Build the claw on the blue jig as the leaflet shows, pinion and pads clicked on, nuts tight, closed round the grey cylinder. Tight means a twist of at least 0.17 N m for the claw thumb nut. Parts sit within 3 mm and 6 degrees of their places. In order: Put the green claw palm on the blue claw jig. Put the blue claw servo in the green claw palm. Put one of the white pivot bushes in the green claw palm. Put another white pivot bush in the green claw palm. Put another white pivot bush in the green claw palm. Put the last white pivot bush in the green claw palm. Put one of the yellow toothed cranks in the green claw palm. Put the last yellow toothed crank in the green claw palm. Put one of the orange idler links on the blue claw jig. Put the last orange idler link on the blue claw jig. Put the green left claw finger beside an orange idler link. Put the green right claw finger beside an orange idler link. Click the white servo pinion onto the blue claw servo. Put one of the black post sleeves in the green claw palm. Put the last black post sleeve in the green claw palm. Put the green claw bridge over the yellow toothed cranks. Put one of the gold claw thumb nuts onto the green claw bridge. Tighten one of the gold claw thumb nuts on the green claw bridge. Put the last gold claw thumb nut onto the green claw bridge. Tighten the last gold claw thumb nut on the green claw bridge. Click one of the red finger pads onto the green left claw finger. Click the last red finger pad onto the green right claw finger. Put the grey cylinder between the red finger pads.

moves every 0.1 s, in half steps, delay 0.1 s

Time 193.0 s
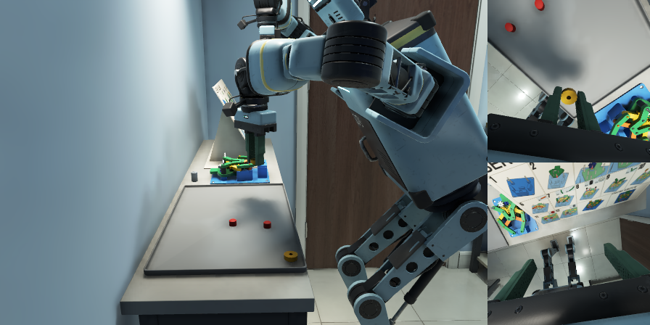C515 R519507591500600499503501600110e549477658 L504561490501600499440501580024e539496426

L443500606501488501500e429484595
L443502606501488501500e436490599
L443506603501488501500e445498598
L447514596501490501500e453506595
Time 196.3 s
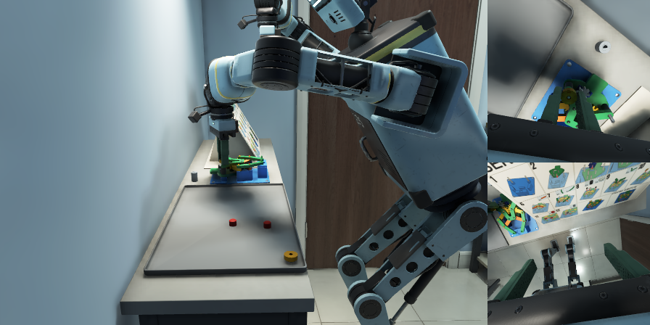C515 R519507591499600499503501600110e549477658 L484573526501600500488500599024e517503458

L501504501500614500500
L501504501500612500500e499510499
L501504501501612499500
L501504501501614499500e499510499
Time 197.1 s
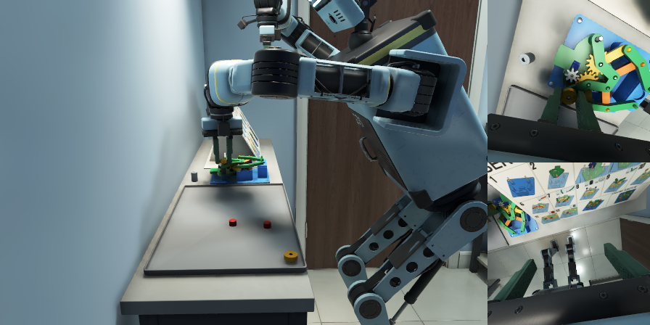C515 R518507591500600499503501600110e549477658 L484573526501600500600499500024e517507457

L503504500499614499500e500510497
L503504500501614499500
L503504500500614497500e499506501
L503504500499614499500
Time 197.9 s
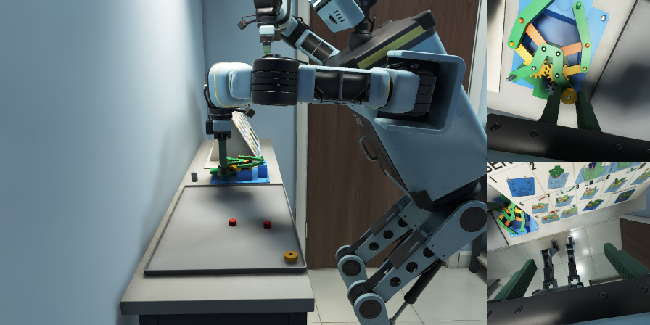C515 R518507591500600499504501600110e549477658 L484573527501600500488500401024e517510457

L501502499500598500510e500508497
L501502499500518500507
L501502499500430500500e501494499
L501500501500390500500
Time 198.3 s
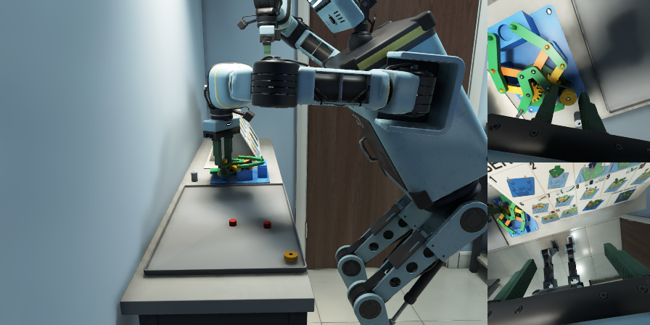C515 R519507591500600499503501600110e549477658 L484573526500600499454500411031e517511457

L500500500500382500500e500490503
L500500500500382500500
L500498500500382500500
L500500500500382500500e500490503
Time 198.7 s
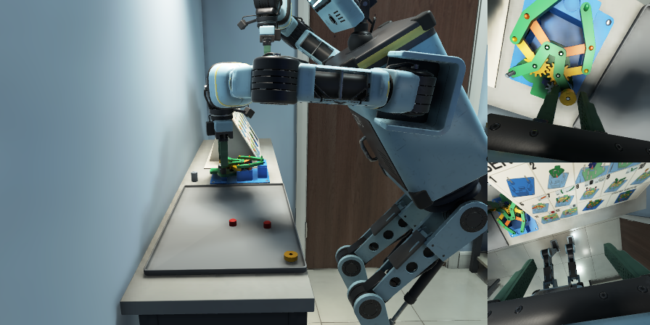C515 R519507591500600499503501600110e549477658 L484573526501600499539499408031e517510457

L500502500500382500500
L500500500500382500500
L500500500500382500500e500488500
L500500500500382500500
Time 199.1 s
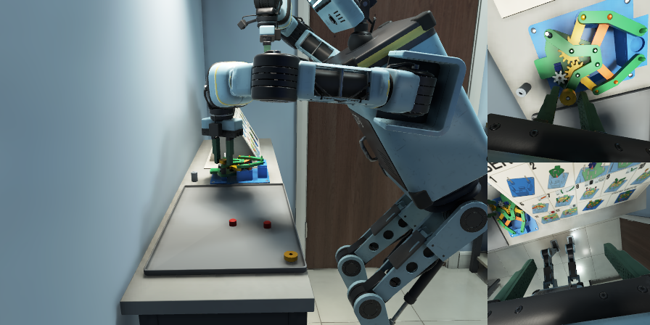C515 R519507591500600499503501600110e549477658 L484573526501600500596499472031e517507457

L501498501500382500500
L501500501500382500500e501492501
L500500500500382500500
L500500500500382500500e502484504
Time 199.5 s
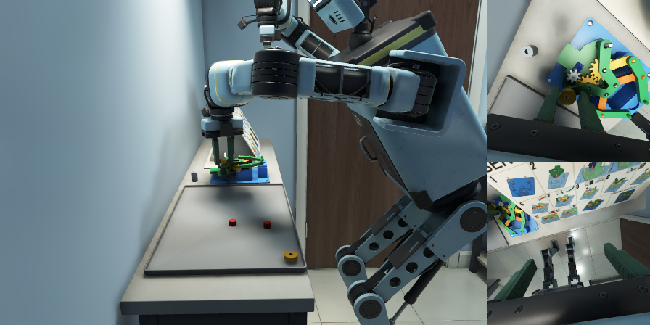C515 R519507591500600499503501600110e549477658 L484573526501600500582499557031e517506458

L500500500500382500500
L500500500500382500500
L500500500500382500500e500490506
L499500501500384500500
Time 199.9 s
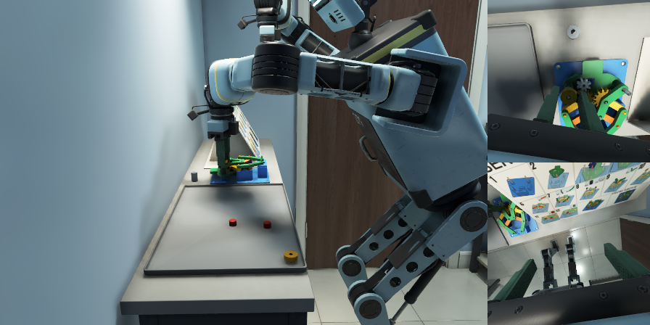C515 R519507591500600499503501600110e549477658 L484573526501600500507500600031e517503458

L500500500500382500500e502482507
L500498500500382500500
L500500500500382500500
L500500500500382500500e503482506
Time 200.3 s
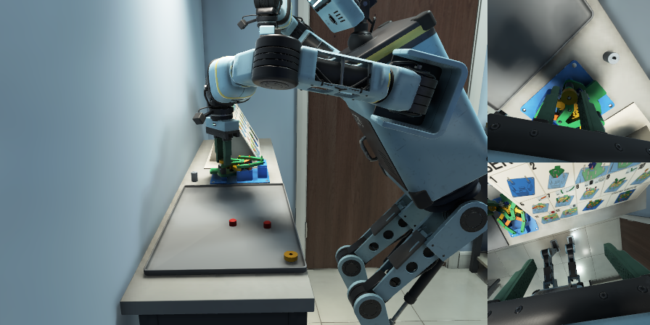C515 R519507591500600499503501600110e549477658 L484573527501600500427501568031e518500459

L500500500500400500487
L500500500500482500500
L501500499500568500500
L501500499500610500500e497514497
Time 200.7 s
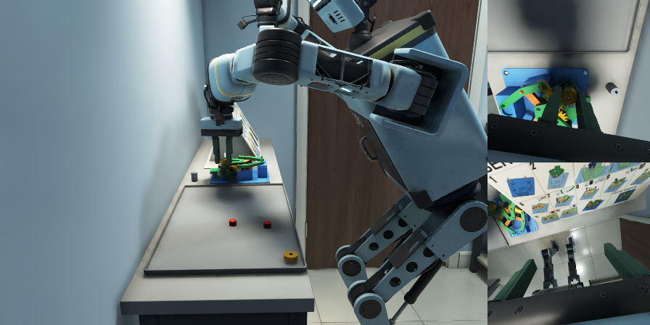C515 R518507591500600499503501600110e549477658 L484573527501600500407501536023e518499460

L501500499500620500500
L501500499500620500500e497514497
L500500500500618500500
L500500500500618500500e497512500
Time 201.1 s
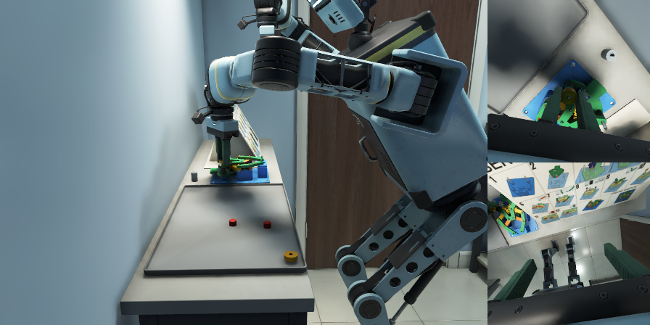C515 R519507591499600499503501600110e549477658 L484573527501600500469500595023e517502458

L500500500500618500500
L500500500500618500500e499508499
L500500500500618500500
L501500501500618500500
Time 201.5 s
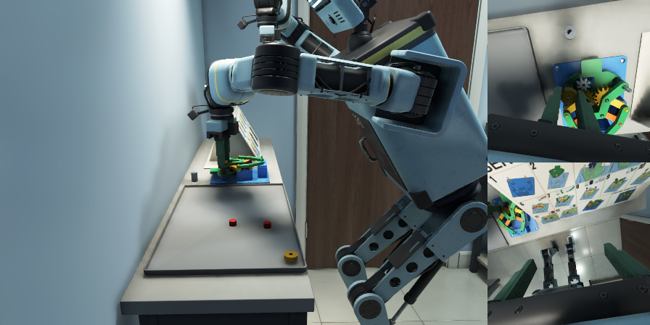C515 R519507591499600499503501600110e549477658 L484573526501600500554500584023e517505458

L501500501500616500500e500510497
L501500501500618500500
L501500501500618500500e500506497
L501500501500618500500
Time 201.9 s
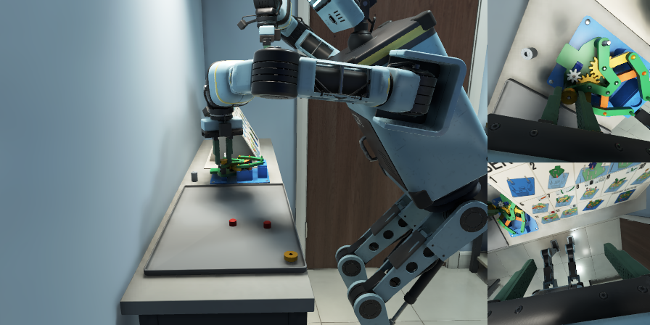C515 R518507591500600499504501600110e549477658 L484573526501600500599499511023e517507457

L501500501500618500500
L503500500499618499500e499504501
L503500500499618499500
L503500500501618499500
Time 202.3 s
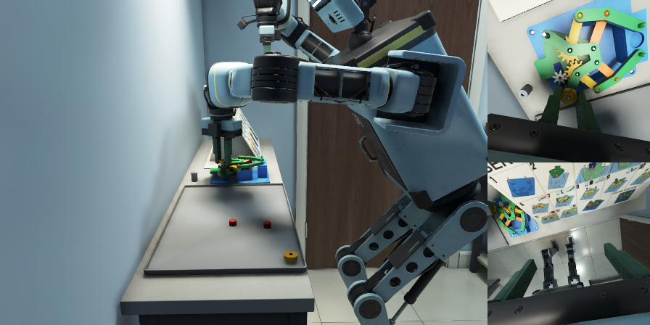C515 R518507591500600499504501600110e549477658 L484573526501600499571499430023e517509457

L503500500501618499500e500508497
L503500500500618500500
L503500500500618500500e499506501
L503500500499618499500
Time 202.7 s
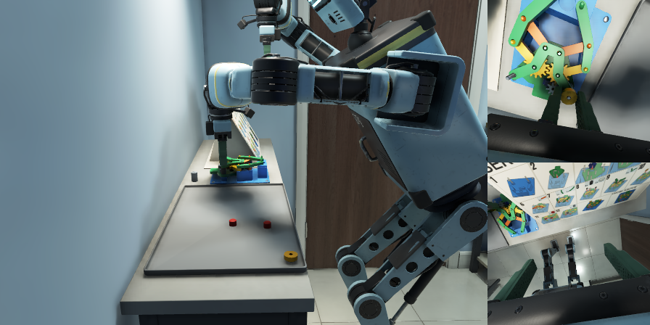C515 R518507591500600499503501600110e549477658 L484573526500600500490500400023e517511457

L503500500499610499500e500502500
L503500500500568500500
L501500499500524500500
hold
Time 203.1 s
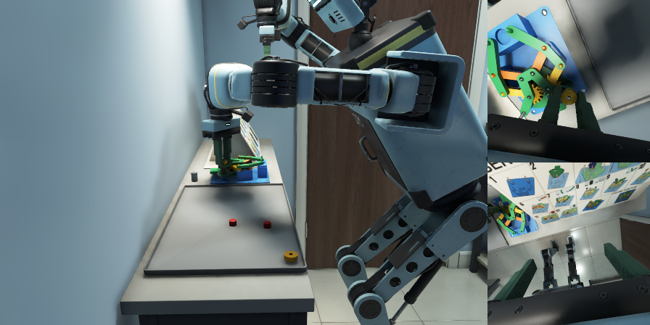C515 R518507591500600499504501600110e549477658 L484573527500600500433500426023e517511457

hold
L501500499499450499510
L501500499500402500508e501492499
L501500499500384500500
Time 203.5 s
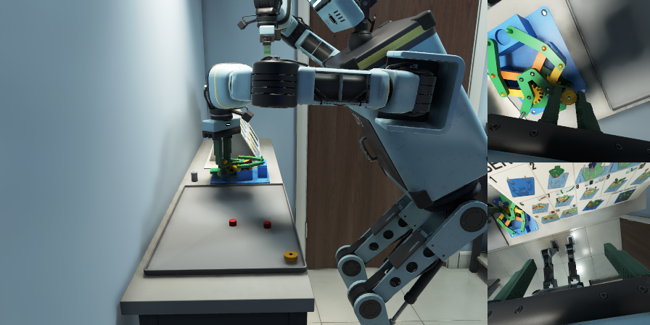C515 R519507591500600499503501600110e549477658 L484573526501600499453500412033e517511457

L500498500500382500500
L500500500500382500500e500490503
L500500500500382500500
L500500500500382500500
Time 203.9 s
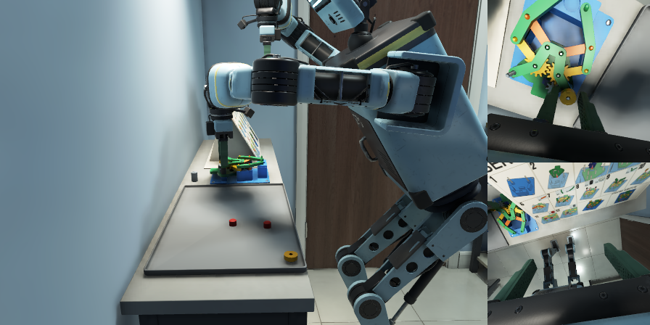C515 R519507591500600499503501600110e549477658 L484573526501600500539499408031e517509457

L501500501500382500500e500490503
L500500500500382500500
L500498500500382500500
L501502499500382500500e500492500
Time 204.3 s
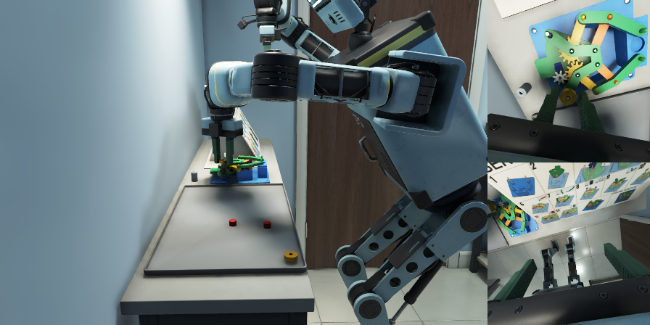C515 R519507591500600499503501600110e549477658 L484573526501600500596499473031e517508457

L500500500500384500500
L500500500500382500500e502486504
L500500500500382500500
L501500501500382500500
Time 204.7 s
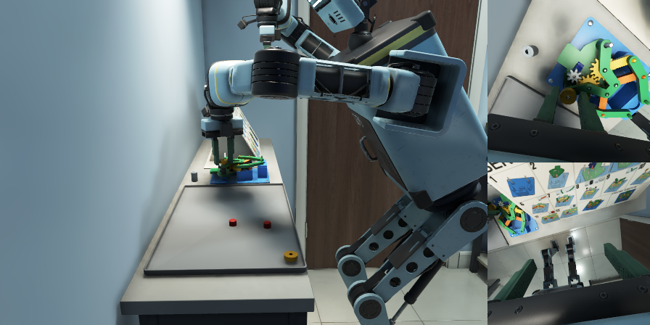C515 R519507591500600499503501600110e549477658 L484573526501600500582499558031e517505458

L500500500500384500500e500488506
L500500500500384500500
L499498501500382500500e503484503
L500500500500382500500
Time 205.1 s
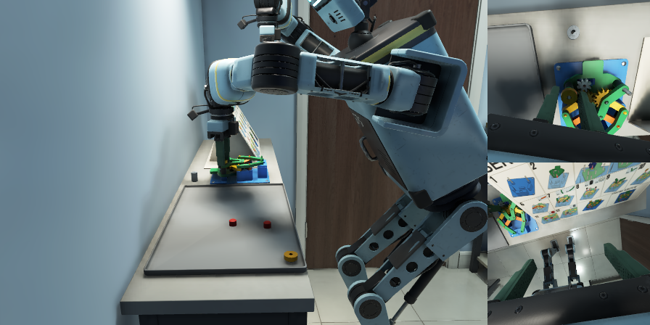C515 R519507591500600499503501600110e549477658 L484573526501600500507500600031e517503459

L500500500500382500500
L500500500500382500500e503484503
L500500500500382500500
L499498501500382500500e503482506
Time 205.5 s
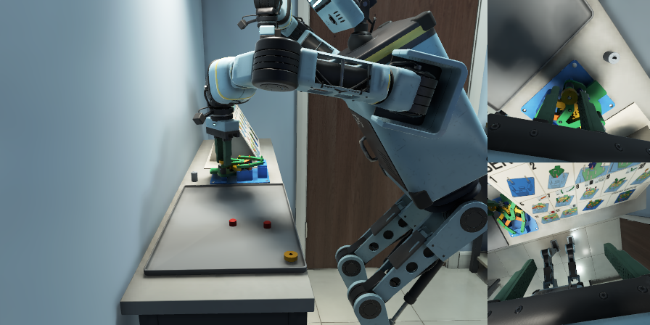C515 R519507591499600499503501600110e549477658 L484573526501600500427501568031e518500459

L500502500500398500487
L500500500501482501500
L500500500500570500500e500508494
L503498500500610500500
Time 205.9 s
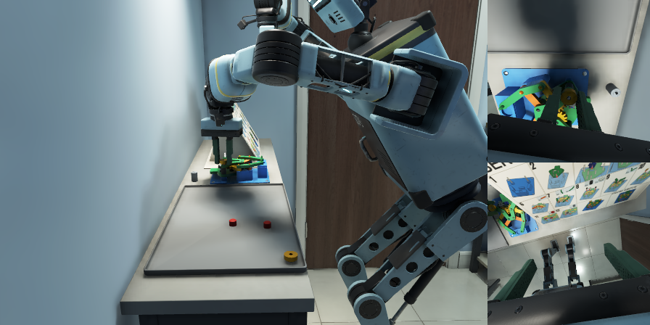C515 R518507591500600499503501600110e549477658 L484573527501600500407501536024e518499460

L503498500500618500500e497514497
L503498500500620500500
L503498500500618500500e498512496
L503498500500618500500
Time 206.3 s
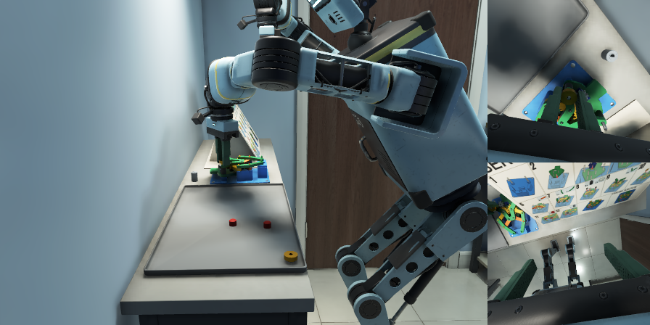C515 R518507591500600499504501600110e549477658 L484573526501600500469500595024e517502458

L503498500500618500500e499508499
L503498500499618499500
L503498500499618499500
L503498500500618497500e499512499
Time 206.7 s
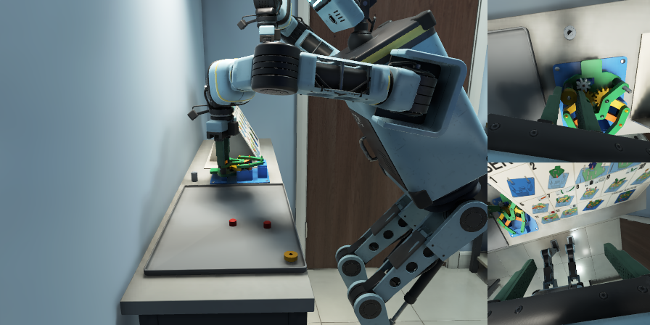C515 R518507591500600499503501600110e549477658 L484573526501600500554500584024e517505458

L503498500501618499500
L503498500500618500500e498506496
L503498500500618500500
L503498500500616500500e500506497
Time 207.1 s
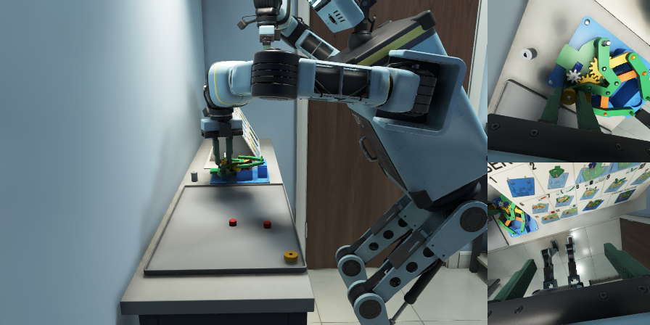C515 R518507591500600499504501600110e549477658 L484573526501600500599499511024e517507457

L503498500500618500500
L503498500500618500500e499504501
L503498500500618500500
L503498500500618500500
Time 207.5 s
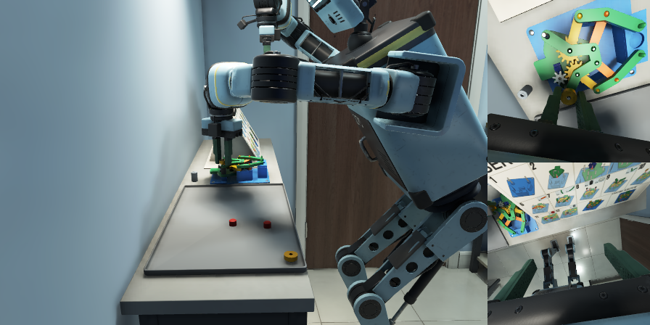C515 R518507591500600499503501600110e549477658 L484574526501600500571499430024e517509457

L503498500499618499500e499506501
L503498500499618499500
L503498500500618500500e499504501
L503498500501618499500
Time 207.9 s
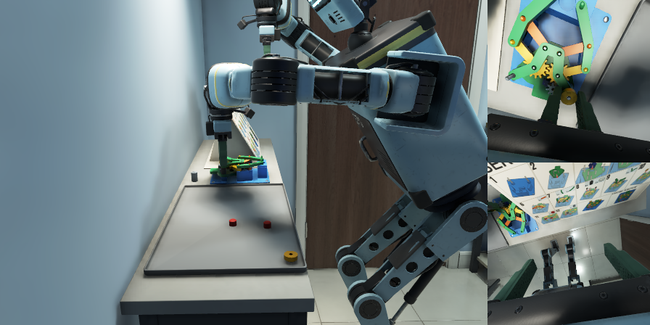C515 R518507591500600499503501600110e549477658 L484574526500600499490499400024e517511457

L503498500501602499510
L501498499500520500507e500498500
L501498499500430500500
L501500501500390500500e500490503
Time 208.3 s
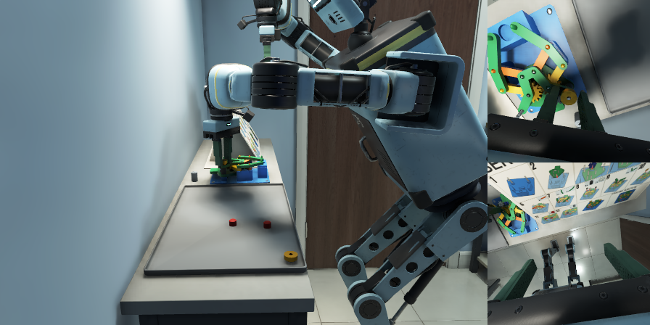C515 R519507591500600499503501600110e549477658 L484573526500600500453500412031e517511457

L500500500500382500500
L500500500500382500500
L501502499500382500500e500490503
L500500500500382500500
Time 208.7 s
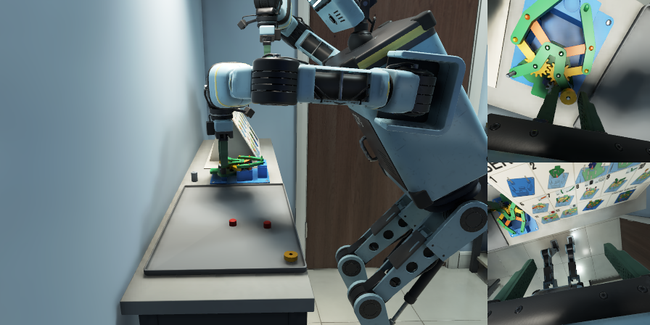C515 R519507591500600499503501600110e549477658 L484573526501600500539499408031e517509457

L500498500500382500500
Re500502500 L500500500500382500500e501492501
L500500500500382500500
L500500500500382500500e500488500
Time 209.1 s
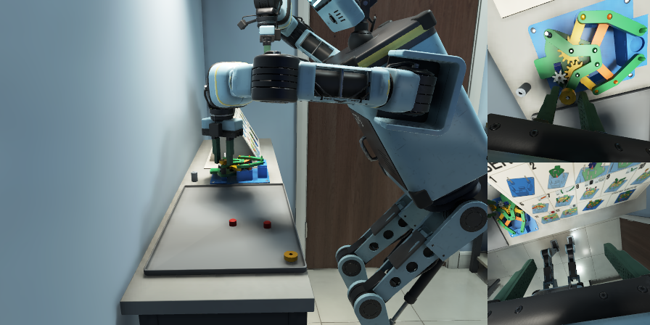C515 R518507591500600499504501600110e549477658 L484573526501600500596499473031e517508457

L500500500500384500500
L500498500500382500500
L500500500500382500500e503490500
L500500500500382500500
